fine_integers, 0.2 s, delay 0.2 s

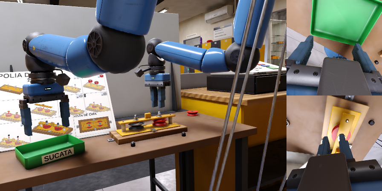R 469 -192 108, 0 -1 -100, -100 0 0, 25. L 537 222 102, 0 0 -100, 0 -100 0, 94. Base. Camera -65 460 245, 68 -72 -12, -73 -68 -5
46869,-19241,10762,22210,-22200,96,2489,53664,22186,10181,-31414,-1,10,9400,0,0,0

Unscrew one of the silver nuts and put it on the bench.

45103,-17421,10222,17224,-26196,65,2488,53671,22187,10176,-31415,-1,3,9400,5,-9,0
